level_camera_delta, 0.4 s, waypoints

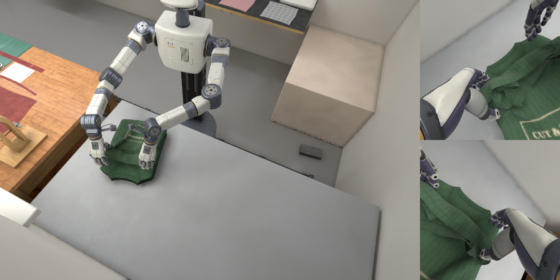R -481 1195 661, 12 97 21, -5 22 -97, 70, tips 15 4 124, 21 90 126, 4 90 125, -13 89 122, -27 87 110. L -282 1195 652, -4 97 24, 29 -22 93, 71, tips 15 -3 125, 21 -90 125, 4 -89 125, -12 -90 121, -28 -91 109. Base. Camera 1299, 3 84 54, 100 -4 0

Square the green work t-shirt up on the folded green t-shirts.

R500499496487500502501t500499500i500500500m500500500r500500500l499504499 L499498496486500502499t500500500i500501500m500500500r500500500l500500500
